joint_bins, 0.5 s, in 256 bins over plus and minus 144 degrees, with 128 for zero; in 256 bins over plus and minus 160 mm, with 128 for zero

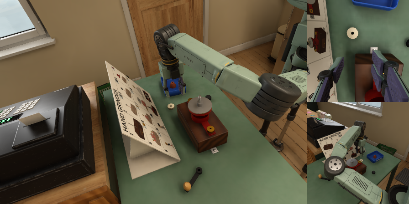R joints -18 113 78 95 66 100 20, 635 -270 131, 0 1 -100, -98 19 0, 50. Torso joints 556. Base. Camera 915 273 672, -23 -69 -69, -87 46 -17

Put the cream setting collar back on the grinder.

133 124 134 128 133 123 126 106 128 128 128 128
